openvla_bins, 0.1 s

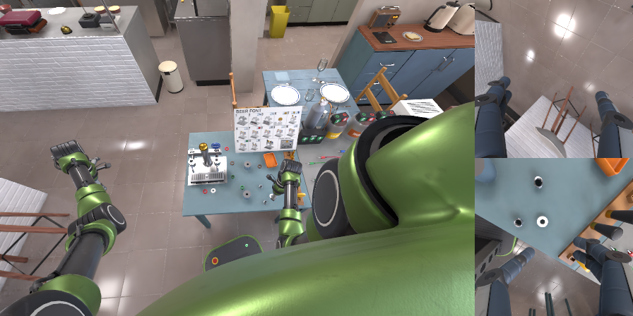R 228 183 952, 18 38 91, 63 -75 19, 59, tips 0 -39 146, 12 38 147, -12 38 146. L -667 77 849, -33 14 93, 32 95 -3, 126, tips 0 75 145, 12 -74 147, -12 -74 147. Base. Head -23 60. Camera 1819, 0 -50 -87

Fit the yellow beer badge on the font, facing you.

147 129 129 123 126 107 121 128 128 128 128 128 128 128 128 128 128 128 128 128 128 128 255 128 128 128 128 128 128 128 128 128 128 128 128 128 128
